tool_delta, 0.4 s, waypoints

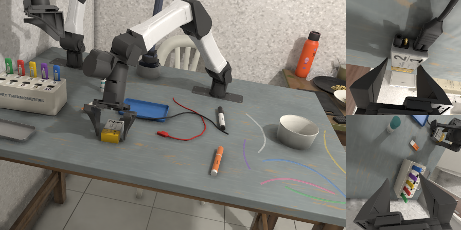R -327 357 1045, 22 90 -36, 46 -43 -78, 75. L -110 532 769, -4 85 -52, 100 -1 -10, 75. Camera 550, 6 50 86, 99 -12 0

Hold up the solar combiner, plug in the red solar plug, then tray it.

R500500500500500500500 L498499501501499500487
